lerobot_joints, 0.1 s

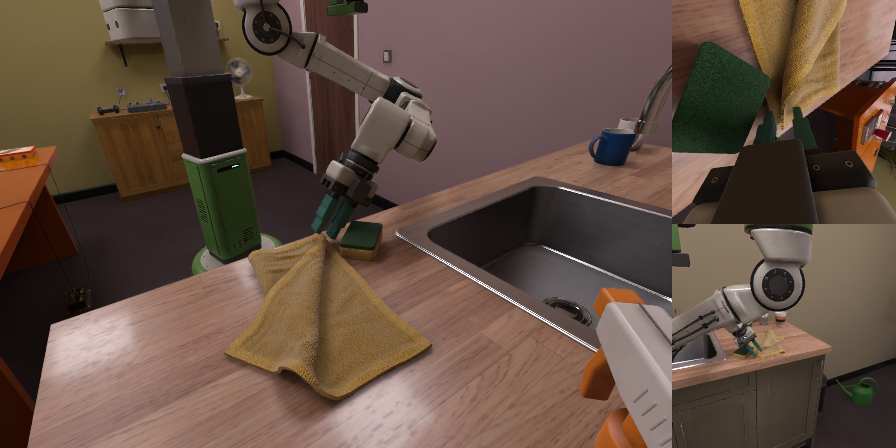R joints -51 62 101 106 -90 -68 -30, 675 -178 945, -20 -54 -82, -29 -77 57, 26. Torso joints 503. Camera 1087 -566 1251, -62 63 -46, 73 68 -5
{"j1.pos": -51.5, "j2.pos": 62.4, "j3.pos": 100.6, "j4.pos": 105.7, "j5.pos": -90.2, "j6.pos": -68.2, "j7.pos": -30.4, "grip.pos": 28, "t1.pos": 503.4}

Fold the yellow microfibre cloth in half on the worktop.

{"j1.pos": -49.0, "j2.pos": 63.7, "j3.pos": 98.0, "j4.pos": 105.5, "j5.pos": -91.5, "j6.pos": -69.2, "j7.pos": -32.2, "grip.pos": 28, "t1.pos": 503.5}
